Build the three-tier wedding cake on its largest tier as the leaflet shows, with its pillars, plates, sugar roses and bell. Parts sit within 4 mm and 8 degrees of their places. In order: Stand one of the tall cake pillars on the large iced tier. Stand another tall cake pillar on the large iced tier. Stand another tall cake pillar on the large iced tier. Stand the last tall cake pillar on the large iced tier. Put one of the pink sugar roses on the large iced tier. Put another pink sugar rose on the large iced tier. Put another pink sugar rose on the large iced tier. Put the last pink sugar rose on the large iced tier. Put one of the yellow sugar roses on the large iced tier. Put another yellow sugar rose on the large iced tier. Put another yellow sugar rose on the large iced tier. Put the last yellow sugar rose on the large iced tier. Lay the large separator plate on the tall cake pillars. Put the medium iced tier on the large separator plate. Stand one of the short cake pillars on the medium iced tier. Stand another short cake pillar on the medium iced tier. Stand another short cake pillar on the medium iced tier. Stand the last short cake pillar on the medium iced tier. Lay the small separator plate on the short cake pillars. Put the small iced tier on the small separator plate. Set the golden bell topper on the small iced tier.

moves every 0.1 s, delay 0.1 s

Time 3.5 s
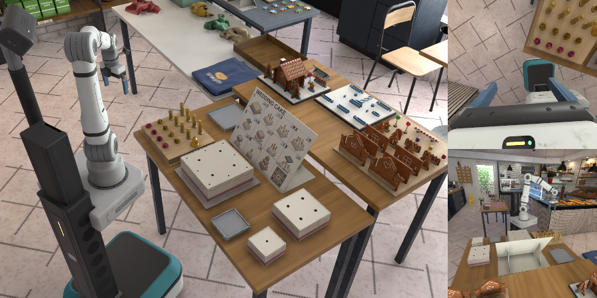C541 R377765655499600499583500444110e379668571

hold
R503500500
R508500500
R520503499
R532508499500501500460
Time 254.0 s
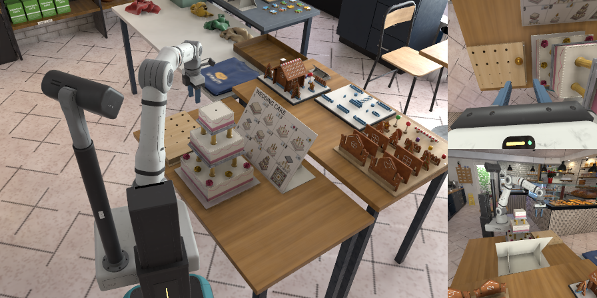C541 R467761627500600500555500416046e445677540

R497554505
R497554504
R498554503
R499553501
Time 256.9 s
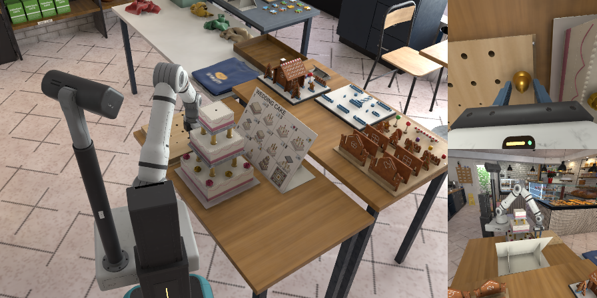C541 R465821630500600500554500416045e450695567

R500500500500500500460
hold
hold
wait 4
R500494500
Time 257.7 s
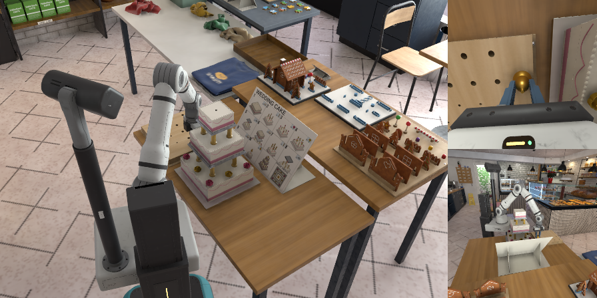C541 R465821630500600500554500416029e450695567

R500486500
R500473500
R500462500
R501453499
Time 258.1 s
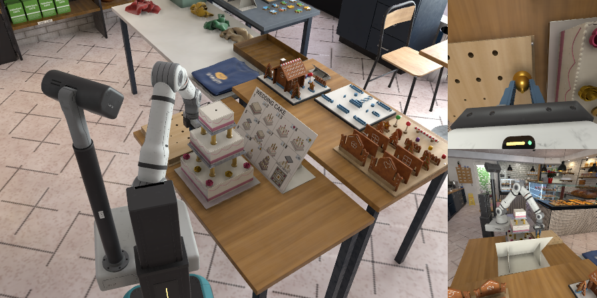C541 R465813630500600500554500416029e450693564

R501448498
R502446498
R502447497
R504447495
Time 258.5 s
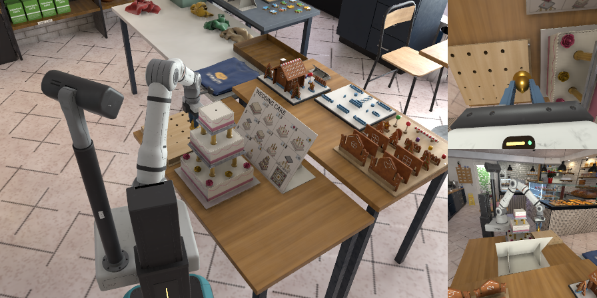C541 R465792630500600500555500416029e447684554

R505448493
R506448491
R507449490
R509449488
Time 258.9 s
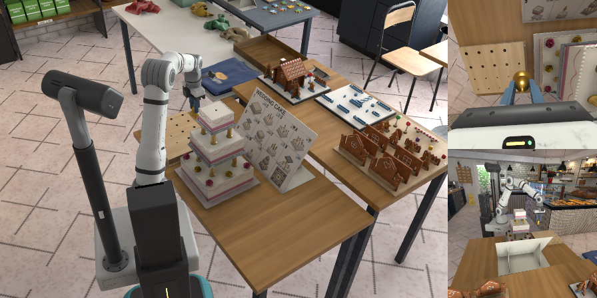C541 R467770626500600500555500416029e446678543

R511450485
R513452481
R515454478
R518457474
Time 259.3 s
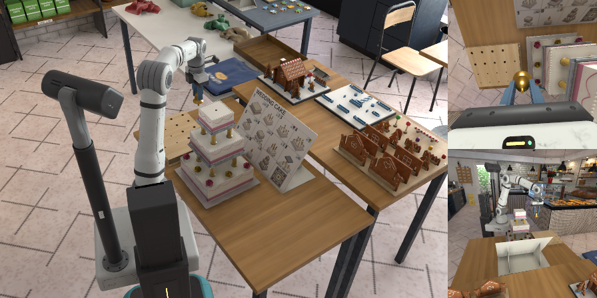C541 R472749619500600501555501416029e445674533

R520460471
R522464467
R523467465
R525469464
